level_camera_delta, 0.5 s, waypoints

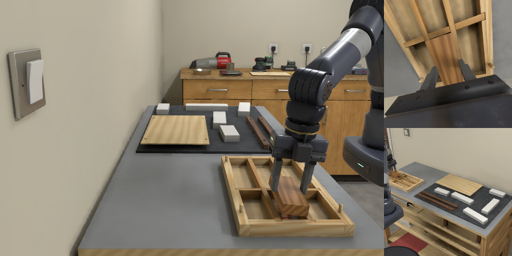R 217 337 735, -10 99 4, 100 10 0, 54. Base. Camera 409, 0 27 96, 100 -1 0

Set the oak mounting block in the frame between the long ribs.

R500509501500498500491 B500500500
